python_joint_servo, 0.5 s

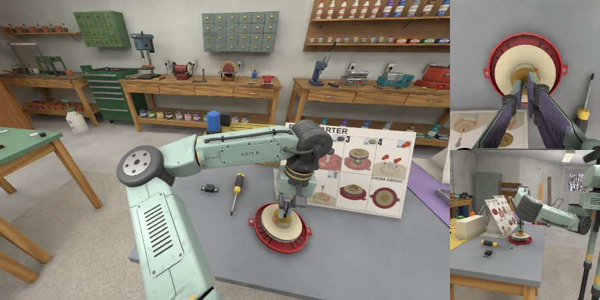R joints -53 103 70 125 -112 -99 -78, 581 -74 93, 0 0 -100, -4 100 0, 8. Torso joints 581. Base. Camera 242 23 510, 80 22 -55, 26 -97 0
arm.servo_j([-0.933, 1.792, 1.215, 2.181, -1.958, -1.725, -1.356])
arm.gripper.move(0.008)
torso.move(0.581)
base.move(0.000, 0.000, 0.000)

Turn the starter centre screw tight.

arm.servo_j([-0.937, 1.787, 1.212, 2.185, -1.960, -1.728, -0.131])
arm.gripper.move(0.006)
